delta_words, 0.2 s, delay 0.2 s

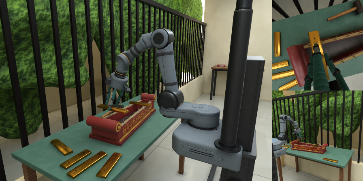R -152 351 1071, -31 93 21, 9 -19 98, 52. Base. Camera 526, 0 24 97, 100 1 0

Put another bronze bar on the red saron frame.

R right 2 down 13 near 38 ccw 5 close 12 B500500500
